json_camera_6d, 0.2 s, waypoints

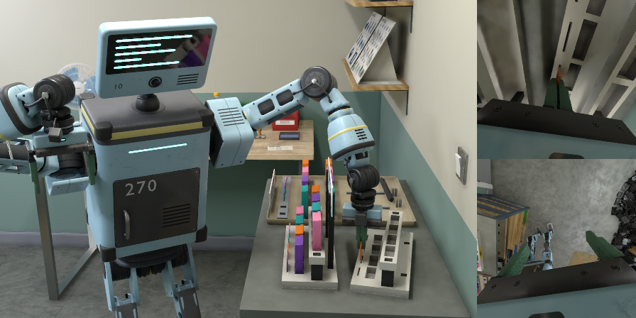R -392 55 1346, 2 96 28, -91 14 -40, 110. L 366 253 1775, 3 96 29, 95 6 -29, 2. Base. Camera 833, -3 -96 -28
{"right": {"position": [-0.392, 0.055, 1.346], "rotation": [0.424, 0.247, -0.871, -0.905, 0.140, -0.401], "gripper": 0.110}, "left": {"position": [0.366, 0.253, 1.775], "rotation": [0.298, -0.290, 0.909, 0.954, 0.057, -0.294], "gripper": 0.002}, "base": [0.000, 0.000, 0.000]}

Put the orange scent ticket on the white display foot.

{"right": {"position": [-0.392, 0.055, 1.346], "rotation": [0.423, 0.245, -0.872, -0.906, 0.146, -0.398], "gripper": 0.110}, "left": {"position": [0.368, 0.258, 1.777], "rotation": [0.293, -0.291, 0.911, 0.956, 0.060, -0.288], "gripper": 0.000}, "base": [0.001, 0.000, 0.000]}
